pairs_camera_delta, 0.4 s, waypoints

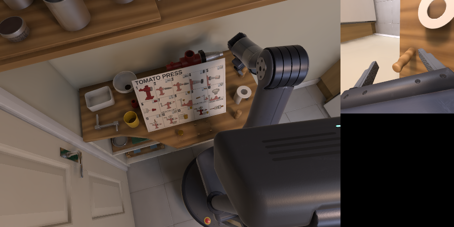R 388 -237 970, 53 17 83, -69 66 30, 96. Base. Camera 974, -7 -40 -91

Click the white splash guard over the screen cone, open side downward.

position x=-13 y=+41 z=+9 rotation rx=-24.0 ry=+2.2 rz=+13.9 | base forward=+0 left=+0 turn_left=+0.0
